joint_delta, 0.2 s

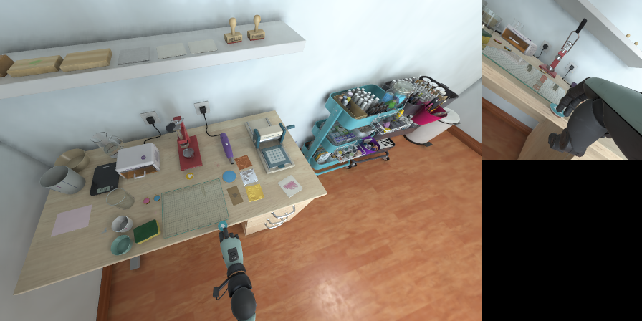R joints -1 -30 115 1 -19 0, 368 16 748, 49 0 -87, 87 0 49, 38, tips 15 21 124, 23 73 125, 5 74 125, -11 40 65, -27 38 59. Torso joints 236. Base. Head -17 57. Camera 267 -21 1508, 52 -16 -84, -30 -96 0

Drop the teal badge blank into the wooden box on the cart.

R498506432502647501504t500497500i500502500m500500500r500500501l500500501 B500500500
